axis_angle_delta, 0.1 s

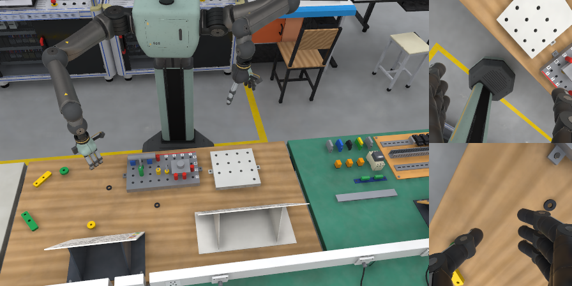R 596 -348 112, 0 0 -100, 71 71 0, 44, tips 0 -31 145, 23 29 147, 0 30 147, -23 30 147. L 405 328 354, 0 0 -100, 72 -69 0, 126, tips 0 76 145, 23 -74 147, 0 -74 147, -23 -74 147. Base. Camera 1549 131 1379, -64 5 -77, 4 100 4

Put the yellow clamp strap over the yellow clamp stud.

right position: 0.0 0.1 0.0; rotation: -0.98 0.20 0.04 0.1; gripper: 4.4; thumb: 0.0 0.0 0.0; index: 0.0 0.0 0.0; middle: 0.0 0.0 0.0; ring: 0.0 0.0 0.0
left position: 0.0 0.1 0.0
base: 1.8 -5.9 1.0
